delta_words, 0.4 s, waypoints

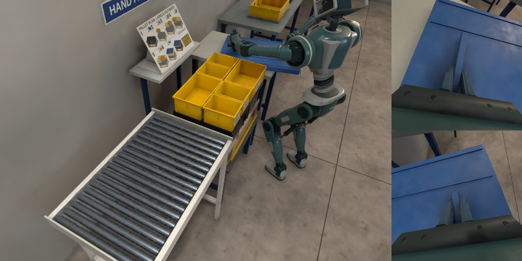R 731 1068 1964, 18 77 62, 97 -1 -26, 16. L 325 1073 1995, 17 77 62, 97 -1 -26, 16. Base. Camera 1923, 1 71 70, 100 -1 0

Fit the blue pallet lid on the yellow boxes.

R right 56 up 120 away 59 ccw 12 close 16 L right 61 up 119 near 18 tipaway 1 ccw 12 close 15 B500500500
